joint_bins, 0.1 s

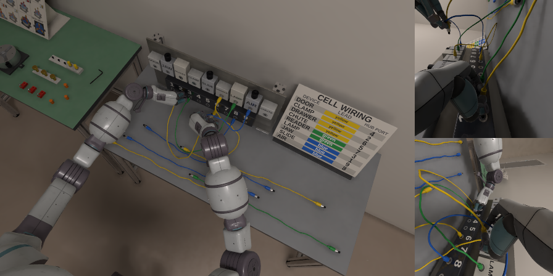R joints 75 21 -36 98 43 -62 -59, 885 -2 228, 79 -5 -62, 7 100 1, 0, tips 24 44 133, 27 73 136, 8 56 78. L joints 73 24 -22 60 86 -52 -114, 1013 226 78, 79 -14 -60, 1 98 -21, 1, tips 23 -43 133, 27 -73 136, 9 -56 78. Torso joints 441. Base. Camera 365 -266 1279, 37 20 -91, 46 -89 0

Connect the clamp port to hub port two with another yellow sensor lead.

129 126 127 127 126 128 129 0 128 128 128 128 128 128 128 128 128 124 132 128 139 126 128 135 6 128 128 128 128 128 128 128 128 128 128 128 128 128
